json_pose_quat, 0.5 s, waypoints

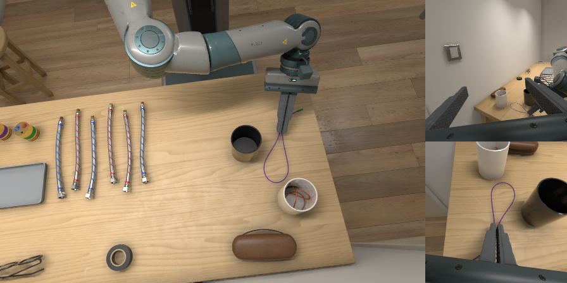R 573 186 28, 56 -13 -82, -22 -98 0, 3. L 536 481 316, 63 -77 -7, -77 -64 2, 128. Camera 853 -1 751, -34 -2 -94, 11 99 -6
{"right": {"position": [0.573, 0.186, 0.028], "rotation": [0.034, 0.947, -0.105, 0.301], "gripper": 0.003}, "left": {"position": [0.536, 0.481, 0.316], "rotation": [0.299, 0.665, -0.305, 0.613], "gripper": 0.128}}

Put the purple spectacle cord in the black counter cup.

{"right": {"position": [0.580, 0.140, 0.225], "rotation": [-0.011, 0.953, 0.037, 0.301], "gripper": 0.006}, "left": {"rotation": [0.298, 0.664, -0.306, 0.614]}}
